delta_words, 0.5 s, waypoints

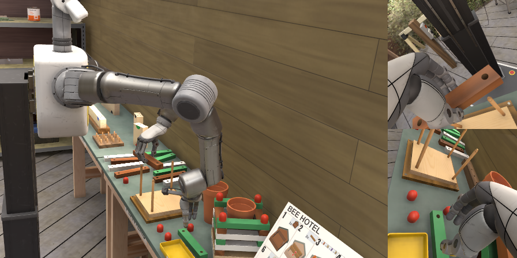R 26 813 1342, 0 100 0, 8 0 100, 35, tips 14 25 134, 25 76 135, 6 76 135, -11 77 131. L -147 694 1617, 0 100 0, 80 0 60, 27, tips 15 -29 134, 25 -72 135, 6 -72 135, -11 -72 131. Camera 926, 2 33 94, 100 -7 0

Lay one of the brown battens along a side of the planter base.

R left 1 tipaway 0 close 1t500500499i500500500m500500500r500500500 L right 2 down 26 near 18 cw 11 close 15t501479494i499511497m500505499r500504500
